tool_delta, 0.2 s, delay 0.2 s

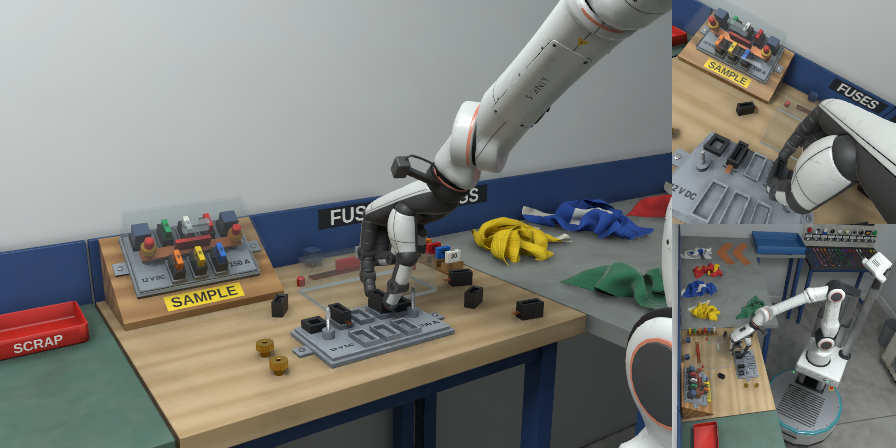R 61 363 961, -18 98 -8, -49 -2 87, 19, tips 21 38 177, 21 93 178, 9 63 91, -14 60 82, -31 58 74. Base. Camera 415, 0 26 97, 100 2 0

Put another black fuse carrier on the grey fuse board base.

R499499508500500500486t501508499i501492499m500500500r500500499l501500500 B500500500
